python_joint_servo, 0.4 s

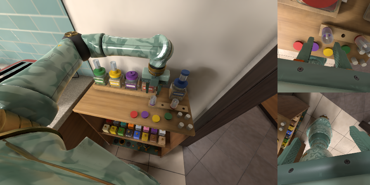R joints 160 74 -110 124 -116 151 -159, 299 -340 323, 0 -1 -100, -49 -87 1, 110. L joints 102 32 -91 105 129 -110 124, 463 119 117, -1 1 -100, 28 -96 -1, 44. Torso joints 309. Base. Head 27 48. Camera 148 36 463, 59 31 -74, 46 -89 0
right.servo_j([2.799, 1.297, -1.914, 2.169, -2.019, 2.637, -2.772])
right.gripper.move(0.110)
left.servo_j([1.779, 0.567, -1.593, 1.833, 2.250, -1.917, 2.165])
left.gripper.move(0.044)
torso.move(0.309)
base.move(0.000, 0.000, 0.000)
head.move(0.477, 0.838)

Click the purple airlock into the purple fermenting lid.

right.servo_j([2.799, 1.298, -1.914, 2.169, -2.019, 2.636, -2.773])
left.servo_j([1.755, 0.539, -1.597, 1.824, 2.213, -1.893, 2.171])
head.move(0.476, 0.838)
